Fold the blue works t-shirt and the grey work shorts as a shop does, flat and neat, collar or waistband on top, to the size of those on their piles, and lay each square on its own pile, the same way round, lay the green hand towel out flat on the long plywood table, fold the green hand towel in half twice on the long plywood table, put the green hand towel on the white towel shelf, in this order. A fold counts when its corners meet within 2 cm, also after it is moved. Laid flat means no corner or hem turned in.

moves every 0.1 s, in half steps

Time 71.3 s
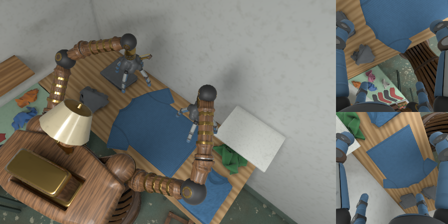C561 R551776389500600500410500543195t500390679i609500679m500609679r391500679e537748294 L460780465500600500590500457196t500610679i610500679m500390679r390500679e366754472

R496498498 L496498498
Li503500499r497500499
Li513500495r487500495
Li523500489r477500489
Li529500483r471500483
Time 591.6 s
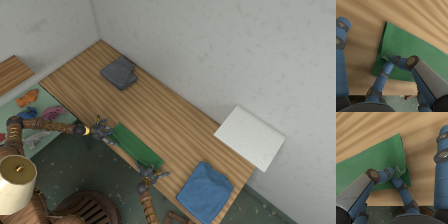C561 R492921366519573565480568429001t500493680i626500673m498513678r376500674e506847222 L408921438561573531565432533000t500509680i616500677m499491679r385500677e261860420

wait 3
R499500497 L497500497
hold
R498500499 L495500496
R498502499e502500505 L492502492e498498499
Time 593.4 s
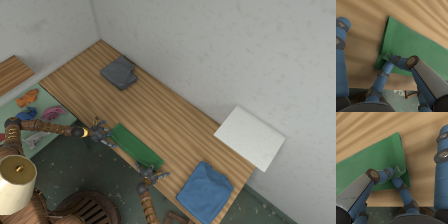C561 R492923366519573565480568429001t500493680i626500673m498513678r376500674e506848222 L405923434561573531565432533000t500509680i616500677m499491679r385500677e259861418

R500498500t500529478i505500496m502463471r496500498 L500498500t500471479i503500499m501539468r497500499
R501496503t500512489i510500493m502480486r487500491 L502496501t500488489i514500492m501520484r485500493
R501494503t500488500i518500487m502502498r481500486 L502494501t500509498i521500488m501495497r481500490
R499494502t500484500i516500488m502511502r486500490 L502494501t500514499i521500487m501485500r479500487
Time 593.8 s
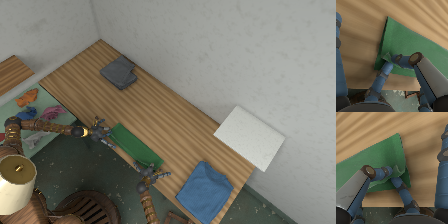C561 R492922367519573565480568429007t500486679i636500666m499512676r362500664e506847223 L406922435561573531565432533005t500514677i633500668m499490676r369500669e259860419

R498494504t500485500i510500492m502514503r492500493 L502494501t500514501i517500487m501483502r484500488
R500494504i505500496r494500495 L504494502t500508501i510500492m500488503r489500491
R501494503t500499500i504500496m500504501r495500496 L504494502t500502500m500496501
R499494502 L503494499t500499500i505500496
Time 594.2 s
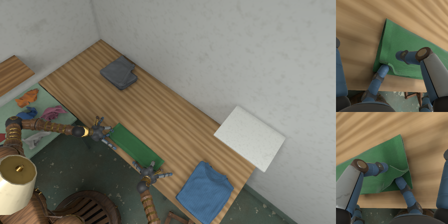C561 R493921368519573565480568429030t500475679i643500660m500525679r356500660e506847224 L407921435561573531565432533029t500525679i644500660m500476679r358500661e260860419

R499494502t500501499m500498499r497500497e504496506 L503494499r495500496
R499496502t500504498i502500498m500493497r500500499e505494509 L502496501
R499498502t500506497i498500501m500490496r506500505e504496506 L500498500r498500498
Rt500506498i495500504m500491496r508500506e501500507
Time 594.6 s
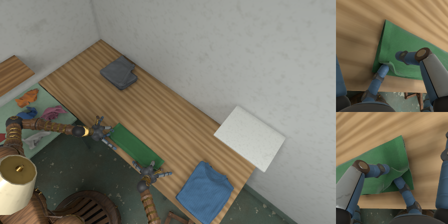C561 R493920369519573565480568429018t500480677i638500665m500517676r358500661e507846225 L407921436561573531565432533029t500524679i646500657m500476679r354500658e260860420

Rt500503499i494500505m500496498r508500506
Rt500500501m500500501r508500506
Rt500498501i500500499m500503502r508500505
Rt500498501i503500498r506500504
